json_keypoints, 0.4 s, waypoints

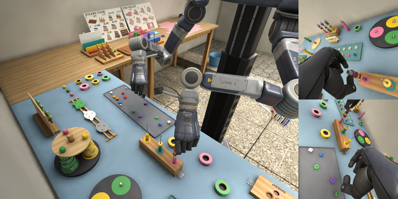R 472 -162 943, 2 2 -100, 62 78 3, 10, tips 17 29 106, 18 66 108, 7 43 74, -10 40 66, -22 39 59. L 580 149 943, 2 1 -100, -78 -63 -2, 10, tips 18 -29 107, 17 -65 108, 7 -44 74, -10 -40 66, -22 -39 60. Base. Camera 907 356 1444, -53 -58 -62, -74 67 0
{"right": {"points": [469.9, -164.1, 1062.5, 462.8, -173.8, 942.1, 481.7, -150.1, 942.9], "thumb": [17.1, 28.9, 106.0], "index": [17.7, 65.5, 107.8], "middle": [6.6, 43.0, 74.2], "ring": [-9.6, 40.1, 65.9], "little": [-21.5, 39.2, 59.1]}, "left": {"points": [577.3, 147.8, 1062.6, 568.6, 139.1, 942.3, 591.9, 158.1, 943.0], "thumb": [18.0, -29.1, 106.8], "index": [17.5, -64.7, 107.9], "middle": [6.6, -43.6, 74.1], "ring": [-9.8, -40.4, 66.1], "little": [-21.6, -38.9, 59.7]}, "base": [0.0, 0.0, 0.000]}

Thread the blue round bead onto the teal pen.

{"right": {"points": [470.0, -164.3, 1062.4, 462.9, -174.1, 942.1, 481.8, -150.3, 942.9], "thumb": [17.0, 29.0, 106.0], "index": [17.7, 65.5, 107.7], "middle": [6.6, 43.1, 74.3], "ring": [-9.7, 40.4, 65.7], "little": [-21.4, 39.3, 59.2]}, "left": {"points": [577.2, 143.8, 1062.1, 576.9, 131.5, 941.8, 577.9, 161.1, 942.4], "thumb": [17.9, -28.4, 106.2], "index": [17.6, -64.2, 107.2], "middle": [6.6, -43.7, 74.2], "ring": [-9.8, -40.5, 65.4], "little": [-21.4, -38.9, 59.8]}, "base": [0.0, -0.1, 0.000]}
